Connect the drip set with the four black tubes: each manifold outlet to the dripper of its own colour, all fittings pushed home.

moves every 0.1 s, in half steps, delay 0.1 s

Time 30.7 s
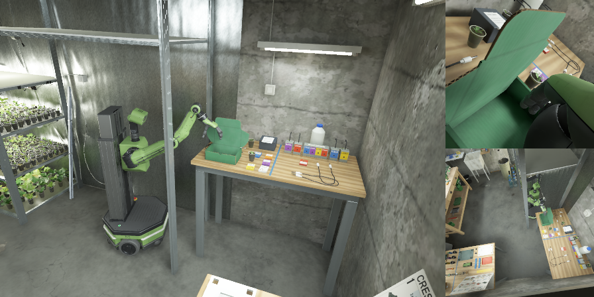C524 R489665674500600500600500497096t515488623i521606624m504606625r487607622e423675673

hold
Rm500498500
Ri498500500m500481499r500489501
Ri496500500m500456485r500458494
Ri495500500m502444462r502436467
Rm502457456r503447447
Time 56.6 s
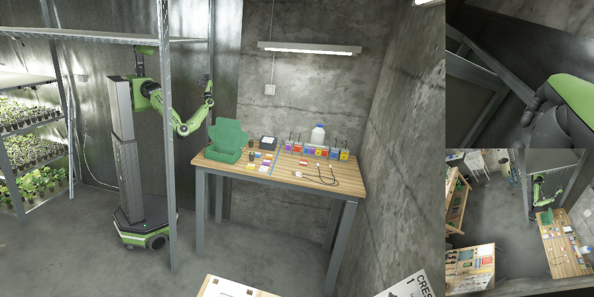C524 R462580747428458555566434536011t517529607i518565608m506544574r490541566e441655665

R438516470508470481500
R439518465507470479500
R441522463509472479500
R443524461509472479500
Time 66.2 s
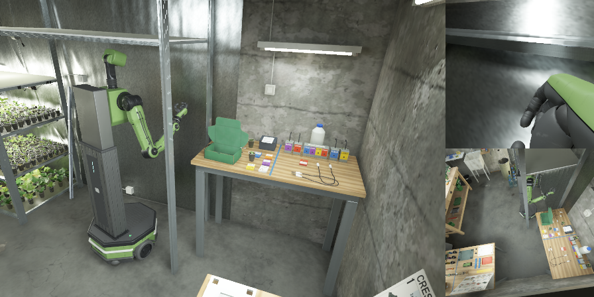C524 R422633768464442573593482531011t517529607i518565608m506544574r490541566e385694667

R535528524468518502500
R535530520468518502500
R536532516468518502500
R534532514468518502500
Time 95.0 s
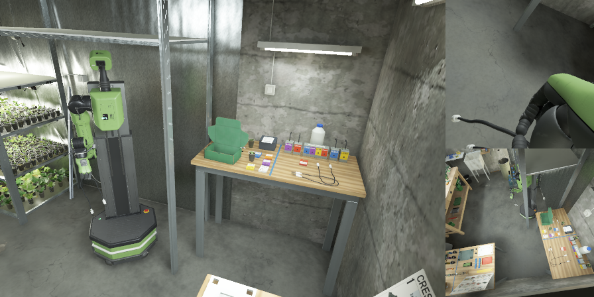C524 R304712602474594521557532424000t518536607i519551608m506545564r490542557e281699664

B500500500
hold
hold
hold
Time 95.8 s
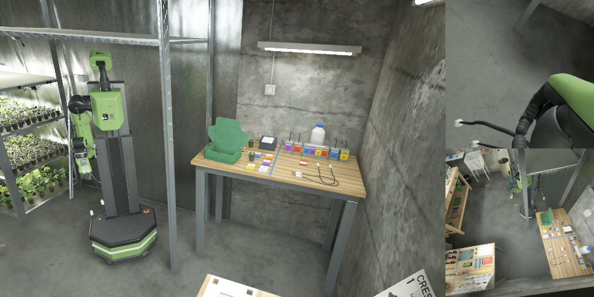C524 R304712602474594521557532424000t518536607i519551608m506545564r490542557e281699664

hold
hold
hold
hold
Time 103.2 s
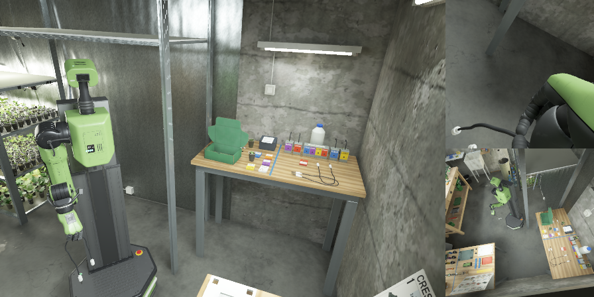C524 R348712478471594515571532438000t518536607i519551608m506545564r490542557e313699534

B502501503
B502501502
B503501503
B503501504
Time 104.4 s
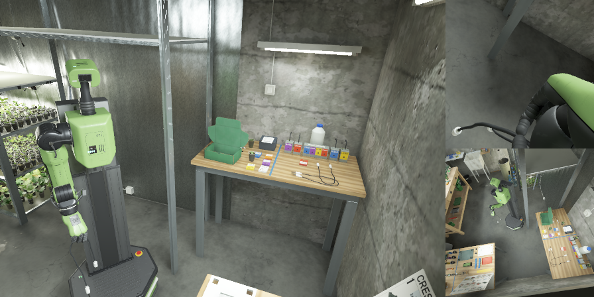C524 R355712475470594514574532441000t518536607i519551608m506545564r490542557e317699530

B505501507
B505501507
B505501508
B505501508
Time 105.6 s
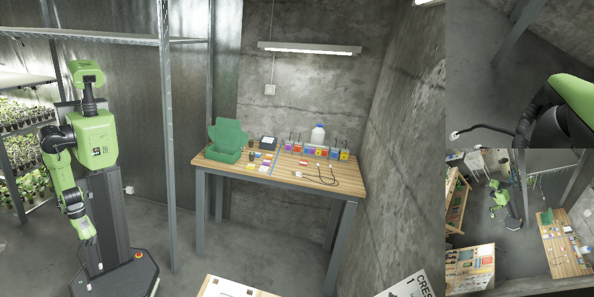C524 R365712470469594512578532447000t518536607i519551608m506545564r490542557e323699522

B505501508
B504501508
B504501508
B504501508
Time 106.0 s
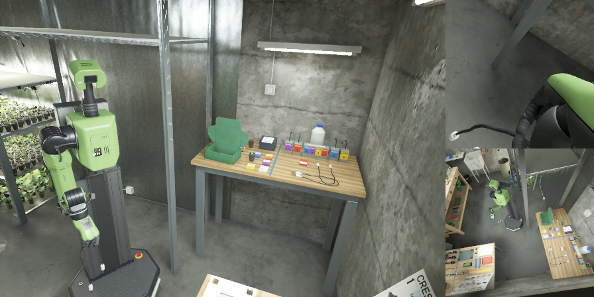C524 R368712469469594511579532448000t518536607i519551608m506545564r490542557e325699520

B504501507
B504501507
B504501507
B504501506
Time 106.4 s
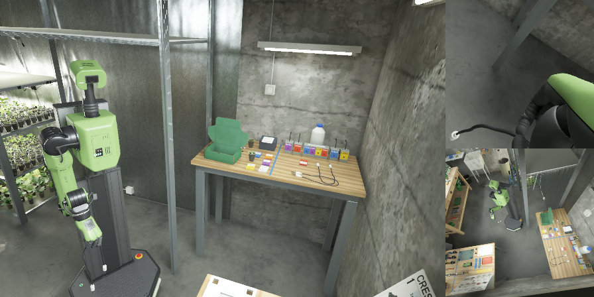C524 R371712468468594510580532450000t518536607i519551608m506545564r490542557e327699518

B503501505
B502501505
B502501505
B502501505
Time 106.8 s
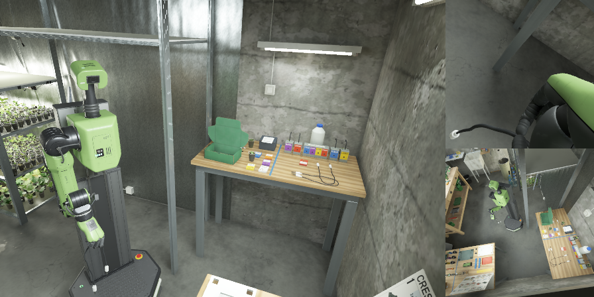C524 R374712467468594510581532451000t518536607i519551608m506545564r490542557e329699517

B502501504
hold
B501501502
B501501502
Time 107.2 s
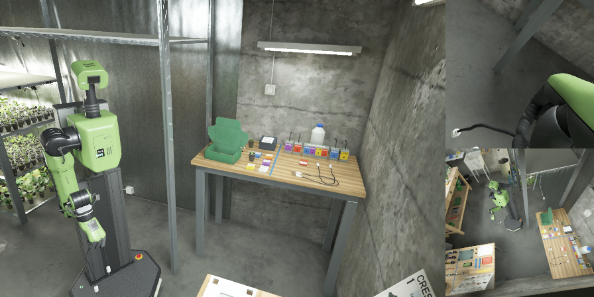C524 R375712467468594509582532452000t518536607i519551608m506545564r490542557e330699516

hold
B502501504
B510501516
B521501534
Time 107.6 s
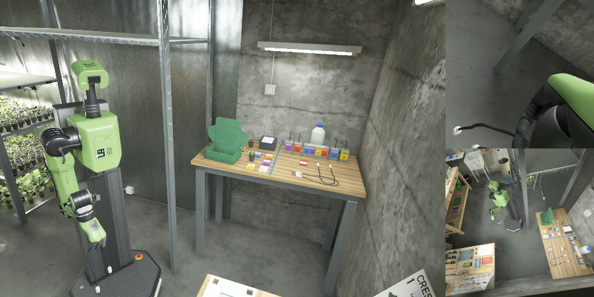C524 R376712467468594509582532453000t518536607i519551608m506545564r490542557e330699515

R506502497 B531502544
B534501542
B530501535
B520500521
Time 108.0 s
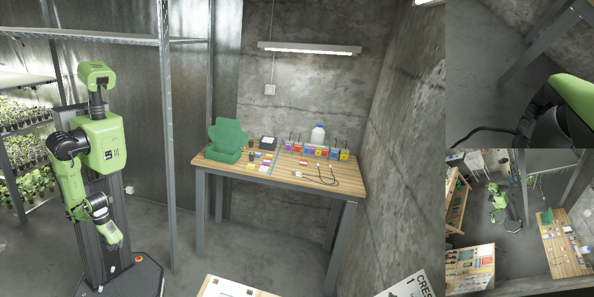C524 R396712463467594505588532465000t518536607i519551608m506545564r490542557e344699505

hold
hold
hold
hold
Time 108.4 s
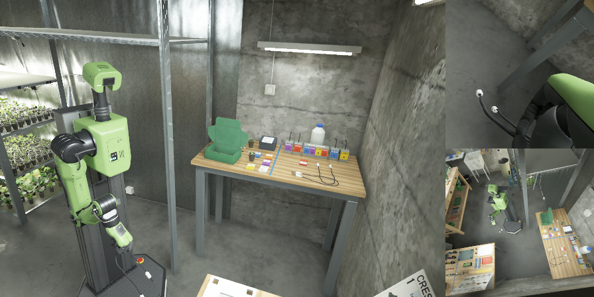C524 R402712461467594504589532467000t518536607i519551608m506545564r490542557e349699501

hold
hold
hold
R498498500
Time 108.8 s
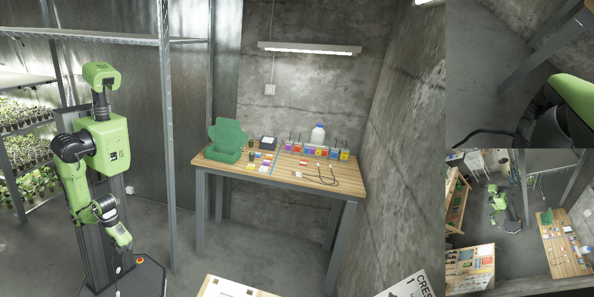C524 R403712462467594504589532468000t518536607i519551608m506545564r490542557e349699502

hold
hold
hold
hold
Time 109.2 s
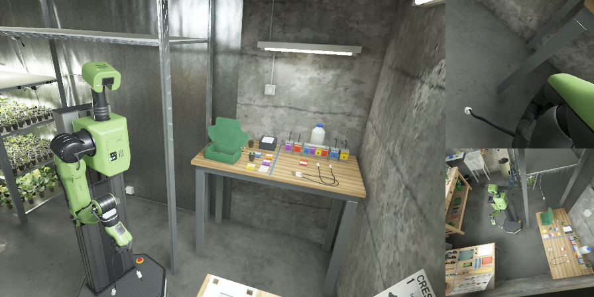C524 R403712462467594504589532468000t518536607i519551608m506545564r490542557e349699502

hold
hold
hold
hold
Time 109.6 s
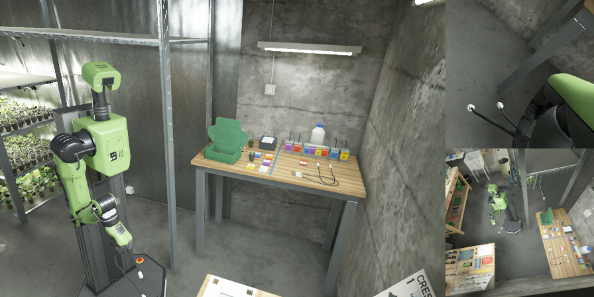C524 R402712462467594504589532468000t518536607i519551608m506545564r490542557e349699502

hold
hold
hold
hold
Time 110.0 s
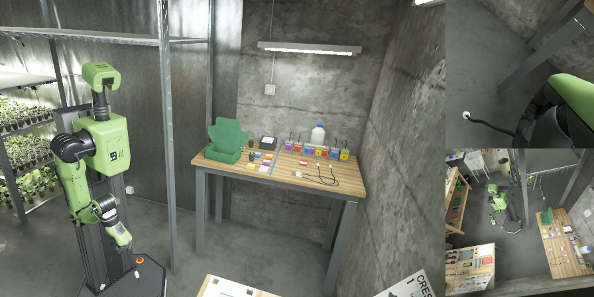C524 R402712462467594504589532468000t518536607i519551608m506545564r490542557e349699502

hold
hold
hold
hold
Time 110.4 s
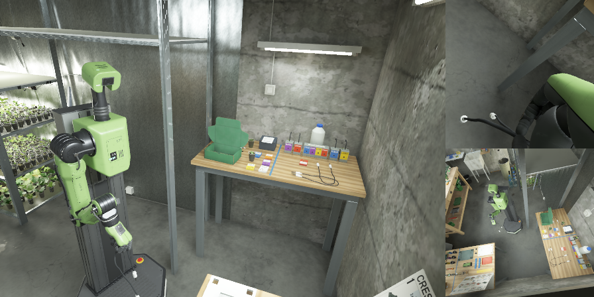C524 R402712462467594504589532468000t518536607i519551608m506545564r490542557e349699502

hold
hold
hold
hold
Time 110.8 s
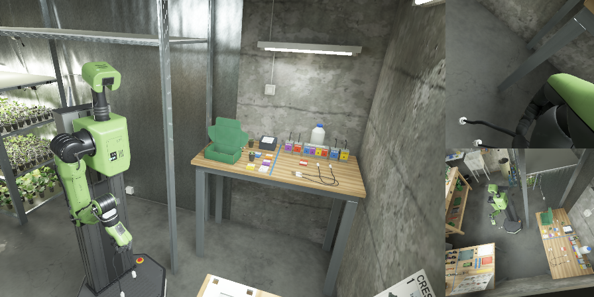C524 R402712462467594504589532468000t518536607i519551608m506545564r490542557e349699502

hold
hold
hold
R500498500
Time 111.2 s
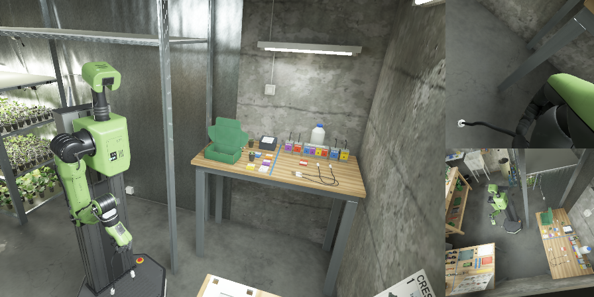C524 R402712462467594504589532468000t518536607i519551608m506545564r490542557e349699502

R500492500e500492500
R500480500e500480500
R500470500e500468500
R500462500e500462500
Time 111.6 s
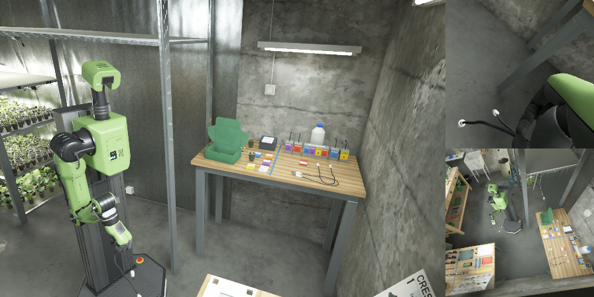C524 R402710462467594504589532468000t518536607i519551608m506545564r490542557e349697501

R500454500e502458498
R500446500e507456495
R500446500e507456495
R500452502e504456499
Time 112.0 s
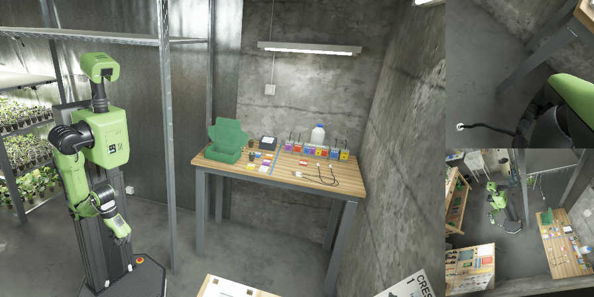C524 R402700462467594503589532468000t518536607i519551608m506545564r490542557e350689501

R500458502e500456502
R500458500e500456500
R500460500e498456500
R500458500e500456500
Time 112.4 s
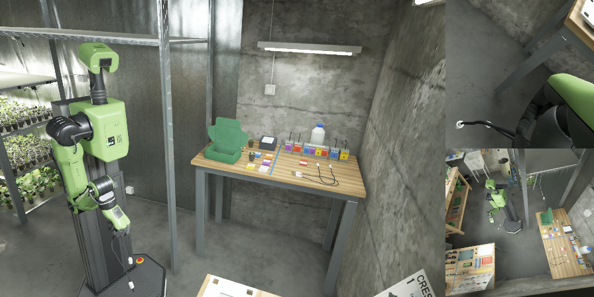C524 R402691462467594504589532468000t518536607i519551608m506545564r490542557e350680501

R500458500e500458502
R500454500e502458500
R500458500e500456500
R500456500e500456500
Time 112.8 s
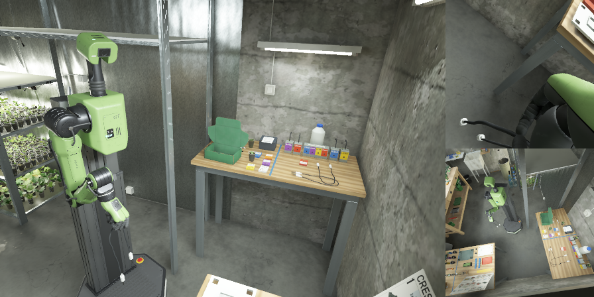C524 R402682462467594504589532468000t518536607i519551608m506545564r490542557e350671501

R500458500e498456502
R500456500e500456500
R500456502e500456500
R500456500e500456500
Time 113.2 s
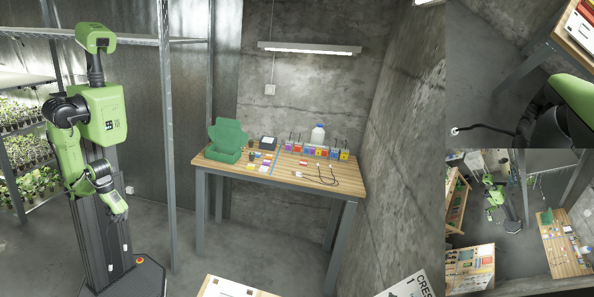C524 R402673462467594503589532468000t518536607i519551608m506545564r490542557e350662501

R502458500e500456500
R500458500e500456500
R500456502e500458500
R500456502e500458500
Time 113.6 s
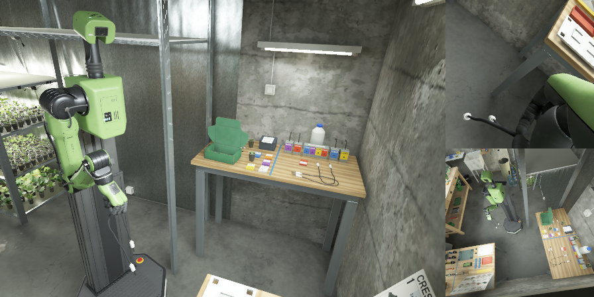C524 R402664462467594504589532468000t518536607i519551608m506545564r490542557e350653501

R500458500e500458500
R500458500e500458500
R500462500e498458502
R500470500e493458505
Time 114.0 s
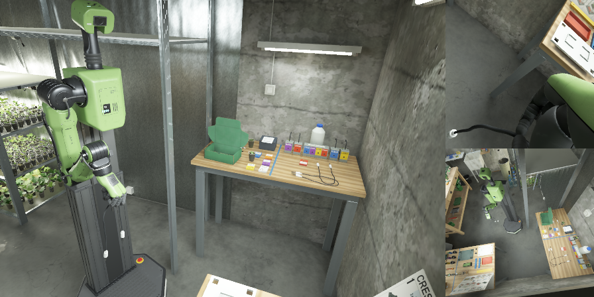C524 R402655462467594504589532468000t518536607i519551608m506545564r490542557e350644501

R500480500e493468505
hold
hold
hold
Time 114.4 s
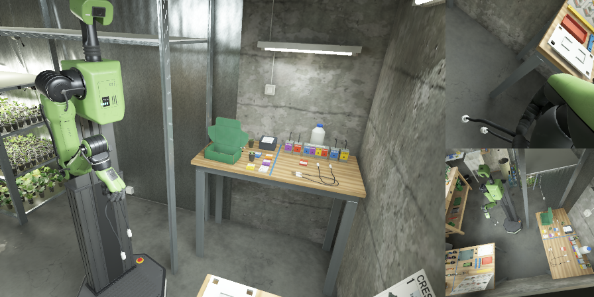C524 R402651462467594503589532468000t518536607i519551608m506545564r490542557e349638502

hold
hold
hold
hold
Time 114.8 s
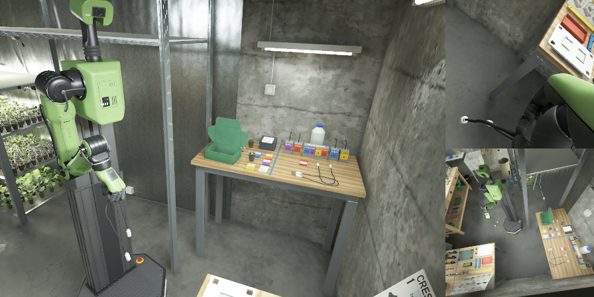C524 R402651462467594504589532468000t518536607i519551608m506545564r490542557e349638502

hold
hold
hold
hold
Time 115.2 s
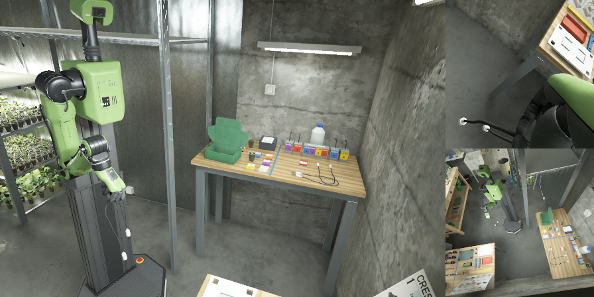C524 R402651462467594503589532468000t518536607i519551608m506545564r490542557e349638502

hold
hold
hold
hold
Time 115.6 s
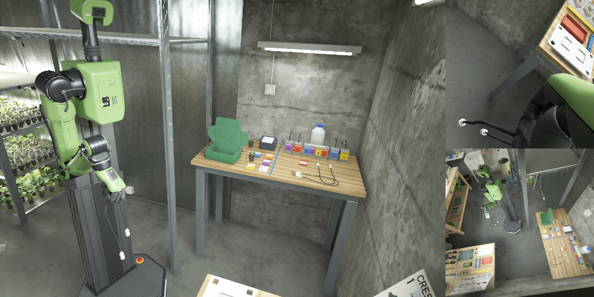C524 R402651462467594503589532468000t518536607i519551608m506545564r490542557e349638502

R523482491499506492500
R548462480496512482500
R567444471495516476500
R573436469497518474500
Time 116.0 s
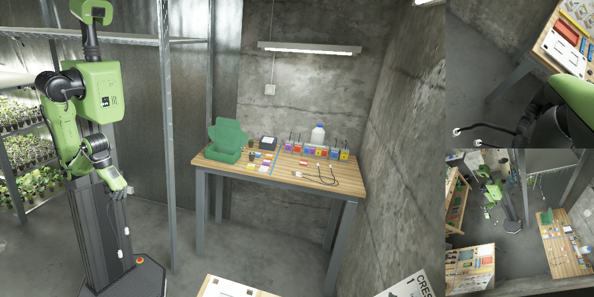C524 R407647460473596504589527464000t518536607i519551608m506545564r490542557e353638500

R573428469496518472500
R571424471496518470500
R567420473498516470500t501507496
R563418476498516470500t501508496i501493496m500500499r500501499
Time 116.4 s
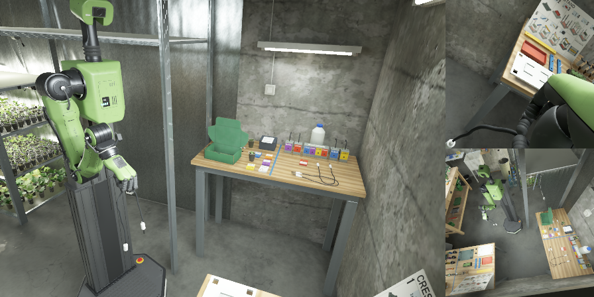C524 R423633453492600503587508452000t518536607i519551608m506545564r490542557e367637492

R560416478498514470500t501509495i501492495
R556412481500514470500t501510495
R548414484500512472500t501511494i502491494
R543418487501512474500
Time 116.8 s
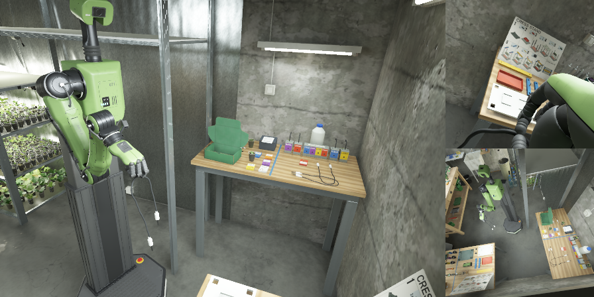C524 R436616449513599502581490443000t519536607i522551608m506545563r490543556e381632486

R535428490501510476500
R528442494502506482500
R516466498501504490500
hold
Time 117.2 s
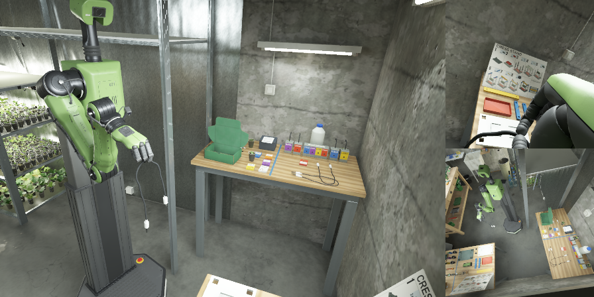C524 R444601446530595501575478437000t517537607i519551608m506545563r490543556e391627481

R500498500500500498500t501510495i502492495
Rt500507496i501494497
R500500500t501506497i501495497
hold
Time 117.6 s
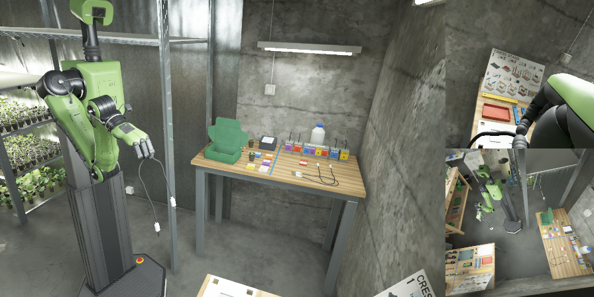C524 R445599446532595501574476437000t517537607i519551608m506545563r490543556e392626480

Rm500500501
Rr500499501
hold
B502500502
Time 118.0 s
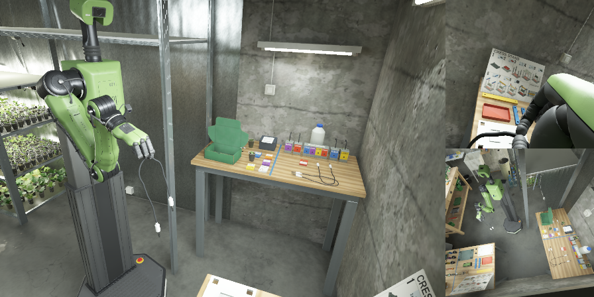C524 R445599446532595501574476437000t517537607i519551608m506545563r490543556e392626480

B507500508
B516500517
R504502498 B525501529
B533501541
